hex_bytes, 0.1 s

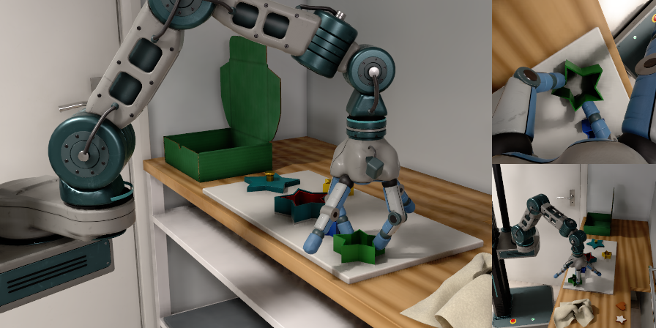R 177 364 922, 0 100 0, -67 0 74, 42, tips 0 -30 158, 124 0 138, 0 31 158, -124 0 138. Base. Camera 410, -1 26 97, 100 3 0

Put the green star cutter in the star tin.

801801799800800800D618008008007E28008118007F07F981E800811800800800
